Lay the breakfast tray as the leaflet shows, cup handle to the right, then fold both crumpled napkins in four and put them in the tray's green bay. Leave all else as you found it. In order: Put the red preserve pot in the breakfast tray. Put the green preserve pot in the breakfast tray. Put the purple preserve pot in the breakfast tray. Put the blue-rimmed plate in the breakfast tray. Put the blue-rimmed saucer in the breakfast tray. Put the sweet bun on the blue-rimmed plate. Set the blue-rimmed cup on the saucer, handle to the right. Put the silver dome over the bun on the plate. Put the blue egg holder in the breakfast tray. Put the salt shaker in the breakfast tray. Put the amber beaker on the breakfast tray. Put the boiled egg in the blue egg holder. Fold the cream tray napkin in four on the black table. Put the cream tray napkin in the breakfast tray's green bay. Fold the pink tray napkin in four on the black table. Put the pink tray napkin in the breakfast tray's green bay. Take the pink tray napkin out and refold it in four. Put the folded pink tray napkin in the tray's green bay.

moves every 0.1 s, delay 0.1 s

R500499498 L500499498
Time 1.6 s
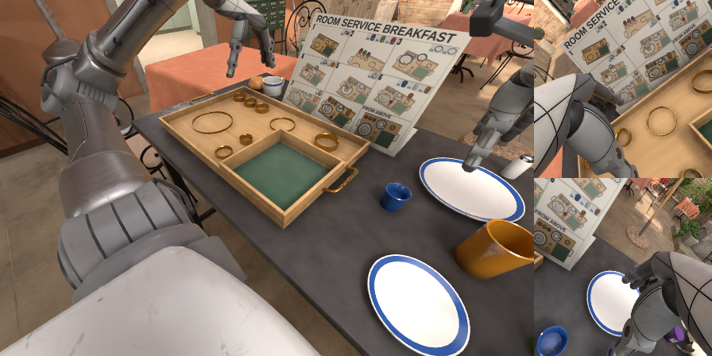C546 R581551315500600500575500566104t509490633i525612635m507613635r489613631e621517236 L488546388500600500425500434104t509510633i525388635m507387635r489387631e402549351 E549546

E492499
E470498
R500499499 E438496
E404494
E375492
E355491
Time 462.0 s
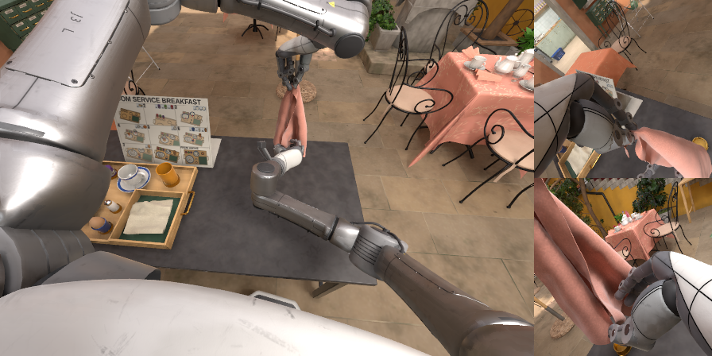C555 R515640385486545588599498516035t514525634i525576635m507577635r489544571e562626282 L516584390500600500581500441000t518455635i528443636m506447636r489454560e455516344 E514554

Lt503473488
Lt503473488
Lt503473488
Lt503473488
Lt503473488
R500499500 Lt503473488
R501498503 Lt503473488
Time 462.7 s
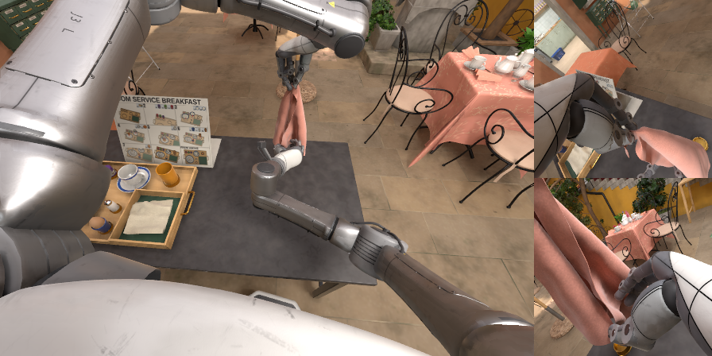C555 R515640385486545588599498516035t514525634i525576635m507577635r489544571e562626282 L516584390500600500581500441000t518455635i528443636m506447636r489454560e455516344 E514554

R501496506 Lt503473488
R501496507 Lt503473488
R501496506 Lt503473488
R501498503 Lt503473488
Lt503473488
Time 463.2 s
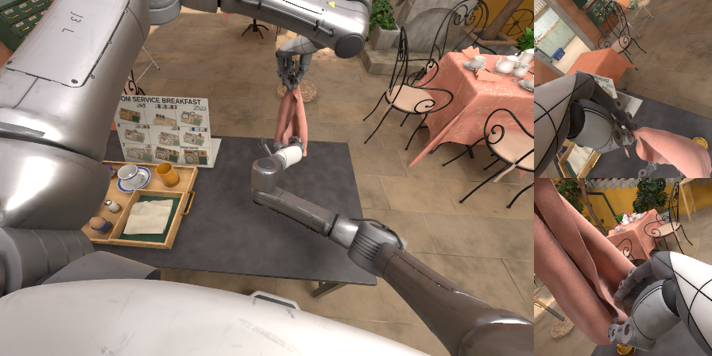C555 R516639388486545588599498516035t514525634i525576635m507577635r489544571e561624284 L516584390500600500581500441000t518455635i528443636m506447636r489454560e455516343 E514554

L500499498t503473488
Lt503473488
Lt503473488
Lt503473488
Lt503473488
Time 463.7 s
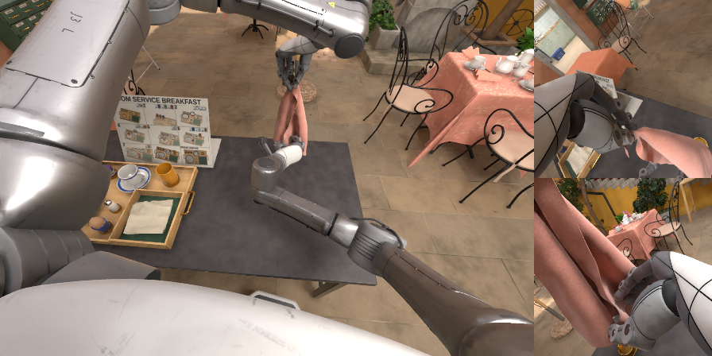C555 R516639388486545588599498516035t514525634i525576635m507577635r489544571e561624284 L516584390500600500581500441000t518455635i528443636m506447636r489454560e455516344 E514554

Lt503473488
Lt503473488
Lt503473488
Lt503473488
Lt503473488
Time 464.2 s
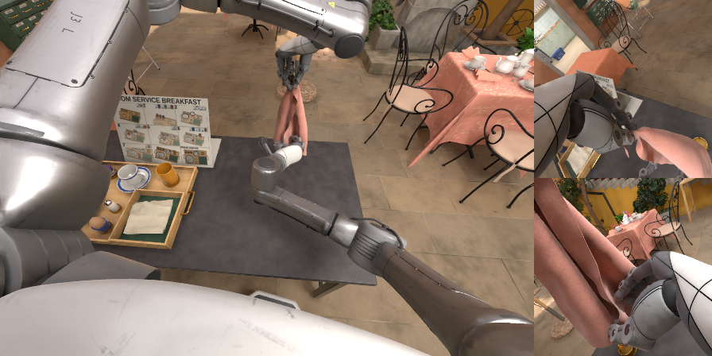C555 R516639388486545588599498516035t514525634i525576635m507577635r489544571e561624284 L516584390500600500581500441000t518455635i528443636m506447636r489454560e455516344 E514554

Lt503473488
Lt503473488
Lt503473488
Rt500501500i500498500m500498500 Lt503473488
Rt501504500i500495500m500495500 Lt503473488
